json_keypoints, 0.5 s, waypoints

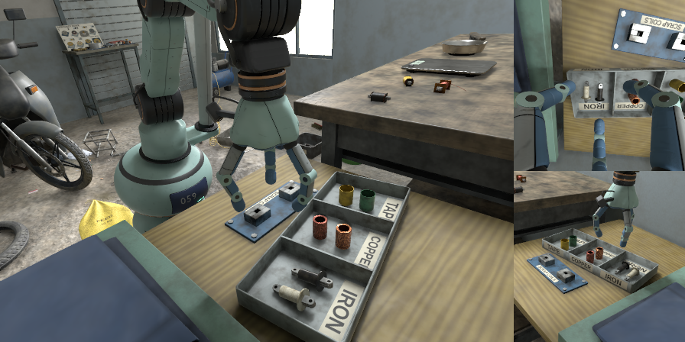R 540 -152 160, -1 0 -100, 36 93 0, 80, tips 0 -48 147, 41 24 147, -42 24 146. Base. Camera 805 -426 407, -64 61 -48, 72 69 -8
{"arm": {"points": [541.5, -152.2, 279.6, 522.0, -198.3, 159.7, 558.1, -105.5, 159.6], "thumb": [0.0, -47.9, 146.6], "index": [41.2, 23.9, 146.8], "middle": [-41.6, 23.9, 146.3]}, "base": [0.0, 0.0, 0.000]}

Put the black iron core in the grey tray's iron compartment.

{"done": true}
